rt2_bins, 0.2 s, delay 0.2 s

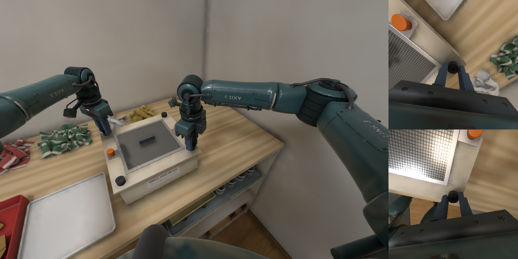R 485 -95 141, 1 0 -100, 73 -69 1, 25. L 638 221 140, 0 1 -100, 65 76 1, 26. Base. Camera 111 -19 533, 74 -17 -65, -22 -98 0

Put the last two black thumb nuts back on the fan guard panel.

0 125 127 128 128 128 128 255 128 128 128 128 128 128 255 128 128 128
